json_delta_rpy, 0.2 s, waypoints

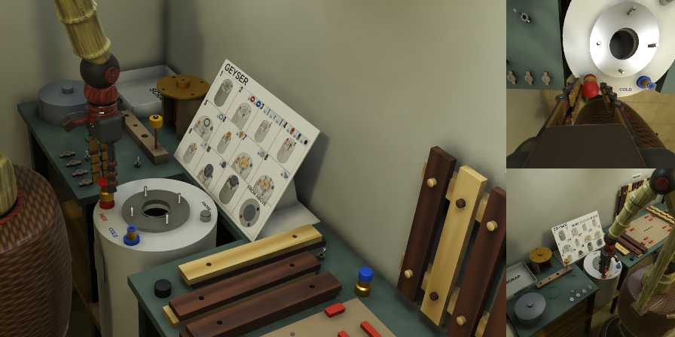R 322 130 94, 0 0 -100, 18 -98 0, 42. Base. Camera 5 -1181 986, 40 75 -54, 90 -43 7

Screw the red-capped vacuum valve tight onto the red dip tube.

{"arm": {"position": {"x": 0.1, "y": 0.5, "z": 0.4}, "rotation": {"roll": 0.0, "pitch": 0.1, "yaw": 17.3}, "grip": 0.21}, "base": {"forward": 0.1, "left": 0.0, "turn_left": 0.0}}
